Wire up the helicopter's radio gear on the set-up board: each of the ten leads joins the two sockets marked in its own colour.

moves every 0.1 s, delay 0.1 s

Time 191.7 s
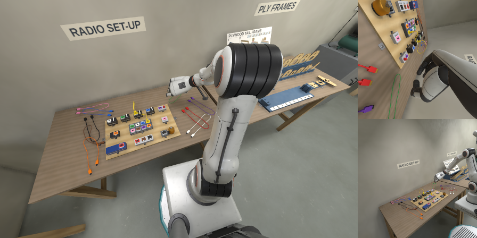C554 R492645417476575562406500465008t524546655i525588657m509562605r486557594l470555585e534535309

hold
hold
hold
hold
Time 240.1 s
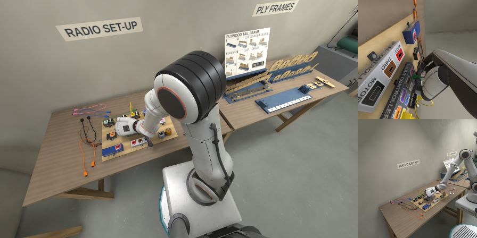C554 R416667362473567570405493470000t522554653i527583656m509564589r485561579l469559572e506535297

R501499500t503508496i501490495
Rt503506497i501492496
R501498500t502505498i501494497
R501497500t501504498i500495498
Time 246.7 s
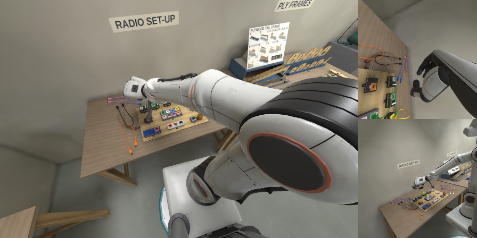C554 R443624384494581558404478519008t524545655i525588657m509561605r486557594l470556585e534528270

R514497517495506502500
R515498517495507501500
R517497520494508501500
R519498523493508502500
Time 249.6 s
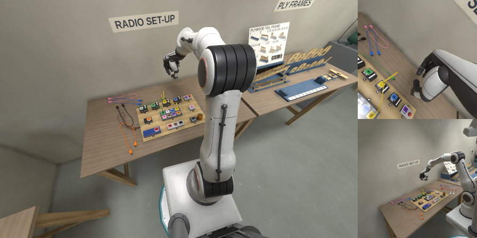C554 R484626436500600498440501580003t524549655i525584657m509561605r486557594l470556585e525538314

R458508486499493500500t500503500i501495500
R453505484499492500500t500503500
R453504483499492500500t500503500
R457504485500492500500t500501499i500498499
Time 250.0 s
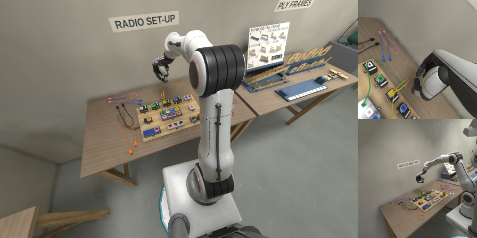C554 R465629429501600496431503573000t524553655i526580657m509561605r486557594l470556585e519539315

R462504486500493501500t501505497i501494497m500500497r500500497l500500497
R470503489499495501500t500501499i500498499m500501500r500500499l501500500
R480501492500496501500t500503499i500497499m500500498r500500498l500500499
R491500496t499499502i499503502m500500502r500500502l500500502
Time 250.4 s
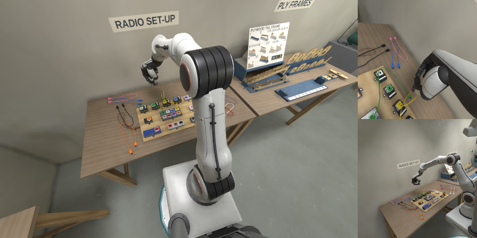C554 R451631425502600496425504566000t525556653i526577655m509562604r486557592l470556583e515540316

R498499498
hold
Rt500499500
hold
hold
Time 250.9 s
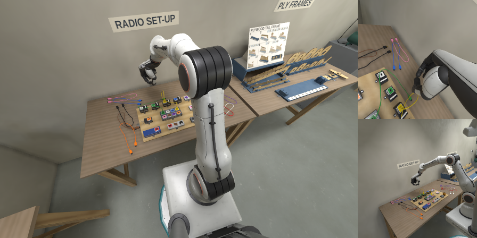C554 R450631424501600497425503566000t524554655i526579657m509562605r486557594l469556585e515540316

hold
R502499499
hold
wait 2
B504500500
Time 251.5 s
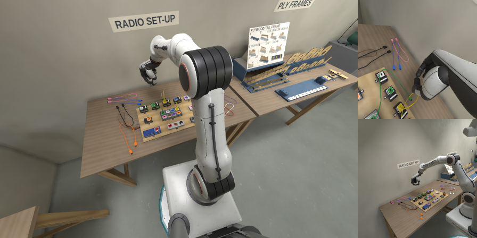C554 R450631424501600497425503566000t524554655i526579657m509562605r486557594l469556585e515540316

B515501500
B525503500
B526503500
B515501500
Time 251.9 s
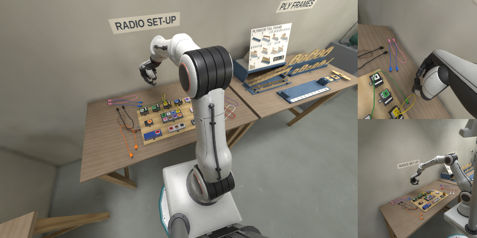C554 R450632424501600497425503566000t524554655i526579657m509562605r486557594l469556585e515540315

hold
hold
hold
hold
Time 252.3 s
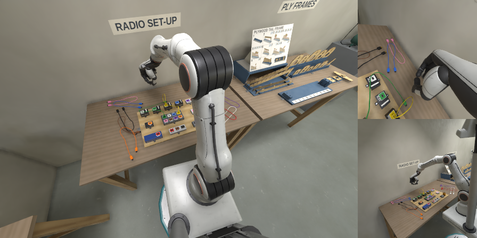C554 R450631424501600497425503566000t524554655i526579657m509562605r486557594l469556585e515540316

hold
hold
hold
R501488498500496500500
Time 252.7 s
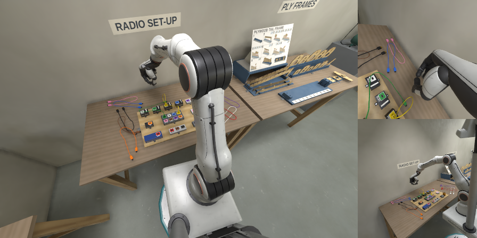C554 R450631424501600497425503566000t524554655i526579657m509562605r486557594l469556585e515540316

R500477496500490500500
R500473493500481501500
R500478490499473501500
R500485488499469501500
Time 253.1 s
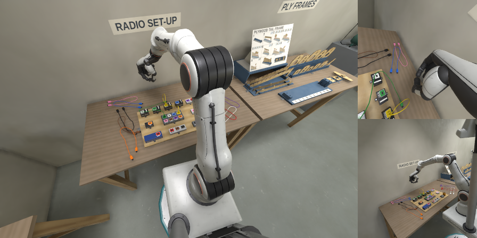C554 R450623422501600497413502549000t524554655i526579657m509562605r486557594l469556585e516540316

R499493487498468501500
R499502487498467502500
R499513488498468502500
R500532489498470501500
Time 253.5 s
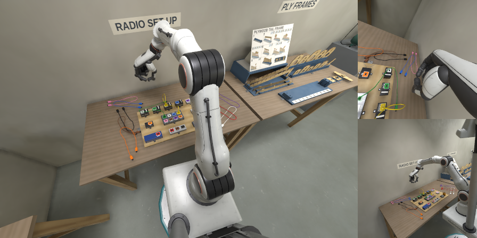C554 R449622416501600498400501496000t524554655i526579657m509562605r486557594l469556585e514547327

R500548489498474501500
R500558492498481501500
R500559495498488500500
R501557497499494500500
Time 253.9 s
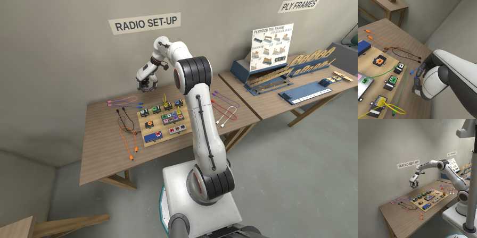C554 R448646413501600497406500466000t524554655i526579657m509562605r486557594l469556585e510557337

R501550498
R501538498
R501526498
R501512499
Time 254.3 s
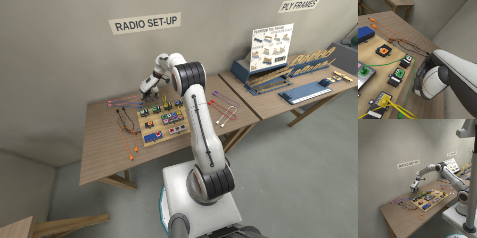C554 R448663413501600496406500465000t524554655i526579657m509562605r486557594l469556585e509562340

hold
hold
hold
R501507498
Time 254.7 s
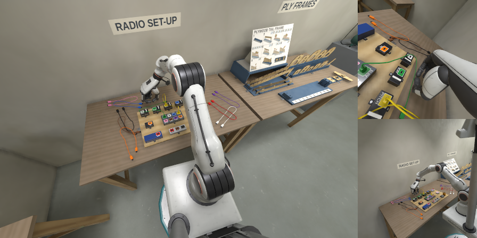C554 R448665413501600497406500465000t524554655i526579657m509562605r486557594l469556585e509562341

R501515498
R500519498
R500517498
R500517497
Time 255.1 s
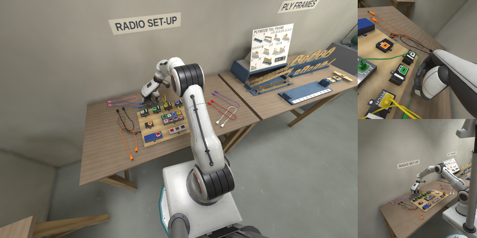C554 R448671412501600496406500465000t524554655i526579657m509562605r486557594l469556585e508564342

R500516498
R501512498
R501506499
R500502501
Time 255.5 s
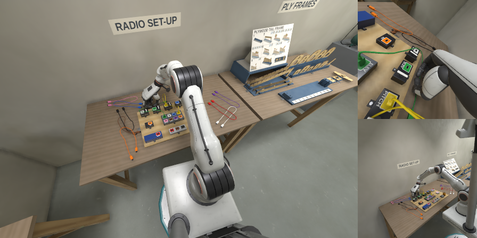C554 R448678412501600497406500465000t524554655i526579657m509562605r486557594l469556585e507567344

R499501504
R499501506
R499500508
R498500510500501500500
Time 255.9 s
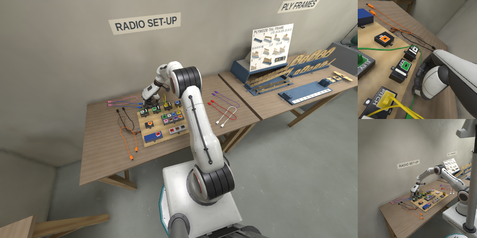C554 R447678415501600497406500465000t524554655i526579656m509562605r486557594l469556585e507569346

R497500512500502500500
R496500514500503500500
R496500516500505500500
R497500517501505500500
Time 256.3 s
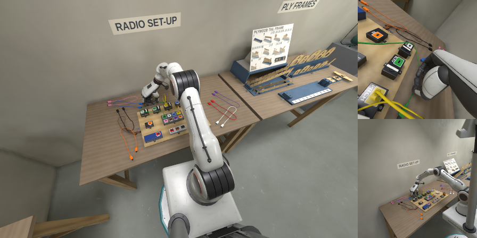C554 R445678420501600496405500468000t524554655i526579656m509561605r486557594l469556585e506573348

R497500518501505500500
R496500519501505500500
R496500519501505501500i499501501
R496500518501505501500
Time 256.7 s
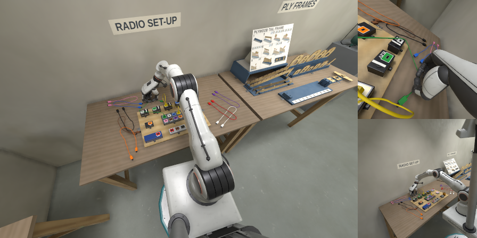C554 R443678429501600496403500476000t524554655i526579656m509562605r486557594l469556585e506581352

R497500517500504500500
R497500513500503500500
R499500508501503500500
R500500504i499502502
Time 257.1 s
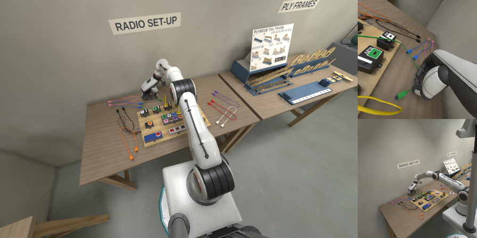C554 R441678434500600496402500481000t524554655i526579656m509561605r486557594l469556585e505587354

hold
hold
hold
R501500502500498500500
R501500506500496500500
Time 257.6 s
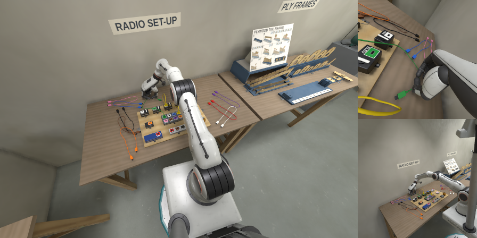C554 R441678435500600496402500481000t524554655i526579657m509561605r486557594l469556585e505589355

R501501509500495500500
R502501509500494500500
R502501507500494500500
R503501503500495500500
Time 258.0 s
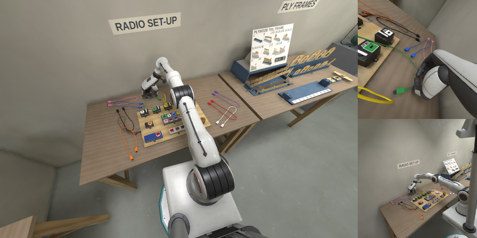C554 R441678439500600496403500475000t524554655i526579657m509561605r486557594l469556585e504600357

R504499499500497500500
R504498497500498499500
R503498497500498499500e499517501
R502499497500499500500i500499499
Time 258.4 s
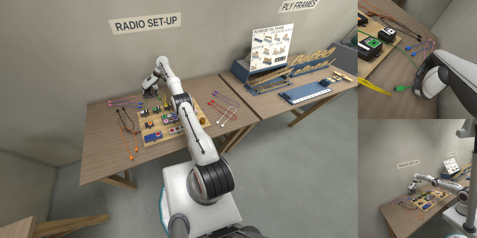C554 R442678440501600497405500469000t524554655i526580658m509562605r486557594l469556585e504615359

hold
Ri500499499
hold
hold
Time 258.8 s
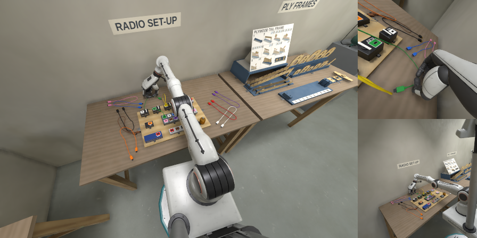C554 R443678440501600497405500469000t524554655i526579657m509562605r486557594l469556585e504616359

hold
R501487498501500500500t500497500i500503500
R501475498502499500500t500492500i499508500e500468499
R502466498504496502500t500492500e501458498
R504465498505493503500
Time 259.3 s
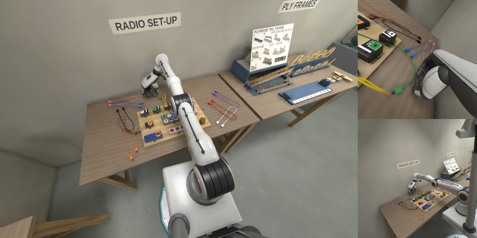C554 R443672440501600498405501468000t524551655i526583657m509562605r486557594l469556585e504609358

R507471500508491504500
R509480501509488505500
R511489501510486506500
R511498502510486506500
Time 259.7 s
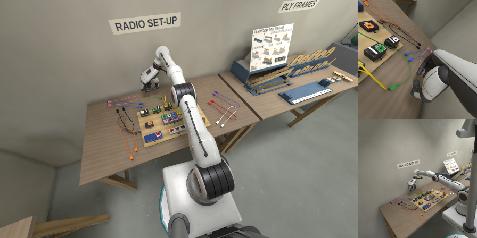C554 R444660441495599509411499455007t524546655i525587657m509562605r486557594l469556585e506593356

R511504501510488506500
R510510501508489505500
R507514501505492503500
R504515501502496501500
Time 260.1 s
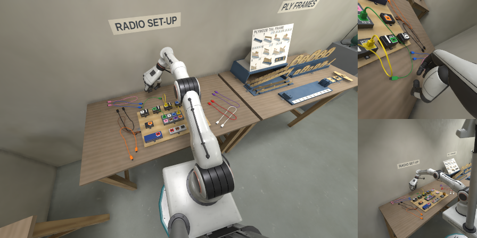C554 R448662443483596521421500438007t524546655i525587657m509562605r486557594l469556585e510586355

R502509499
hold
R501498499
R501499499
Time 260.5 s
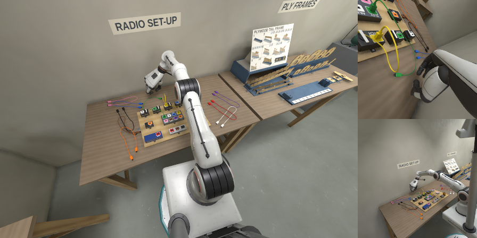C554 R449666443481596522424500435007t524546655i525587657m509562605r486557594l469556585e510588355

hold
hold
R512504491500497501500t500498500i500502500
R522509484500494501500
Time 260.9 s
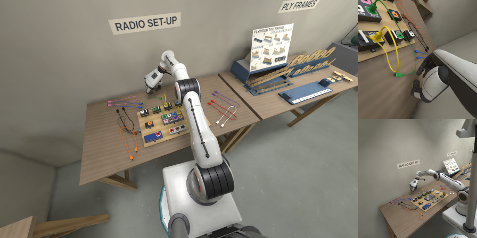C554 R449666443481596522424500435007t524546655i525587657m509562605r486557594l469556585e510588355

R522512484500494500500t500499500
R516515488500495500500
R510517492500497500500
R507516495
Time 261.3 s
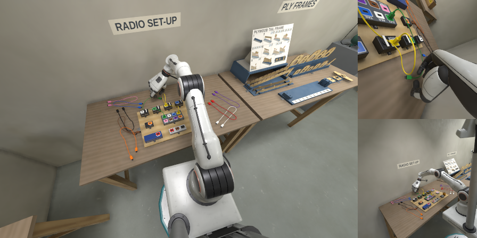C554 R457673437479595521430500429010t524544655i525589657m509562605r486557594l469556585e514582354

R503512497500499499500
R502509498
R500504499
R501503499
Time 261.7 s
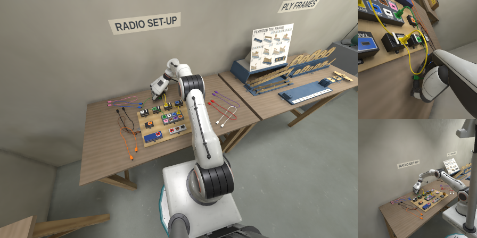C554 R458678436479595521430500428009t524544655i525589656m509562605r486557594l469556585e514583355

hold
Ri499501501
R501503499500500500500t500504500i499499501
Rt500506500i500496501
Rt500505500
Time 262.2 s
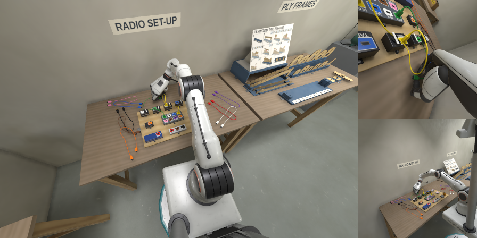C554 R458678436479596521430500428007t524546654i525588655m509562605r486557594l469556585e513583355

hold
Rt500502500i500496501
hold
Rt500498500i500501501
